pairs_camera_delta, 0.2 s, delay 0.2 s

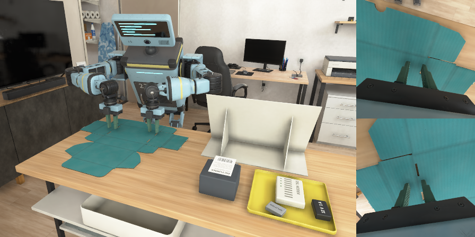R -347 38 1321, -1 93 36, 93 14 -34, 30. L -127 57 1279, 0 93 38, 93 14 -34, 30. Base. Camera 1350, 1 -93 -37

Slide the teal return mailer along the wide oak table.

R: position x=-3 y=+11 z=+4 rotation rx=+0.0 ry=-1.1 rz=-0.4 | L: position x=-1 y=+9 z=+7 rotation rx=+0.1 ry=-0.8 rz=-0.2 | base forward=+0 left=+0 turn_left=+0.0
